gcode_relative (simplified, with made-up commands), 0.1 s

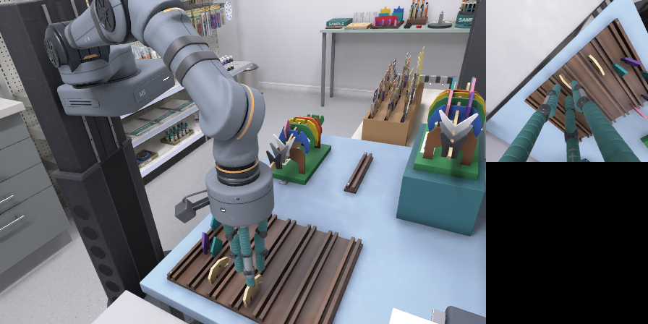R 539 -365 884, 0 1 -100, -98 21 0, 28. Base. Camera 696 -759 1342, -31 81 -49, 95 30 -9

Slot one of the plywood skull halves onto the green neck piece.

G91 G1 X0.1 Y-1.4 Z-0.2
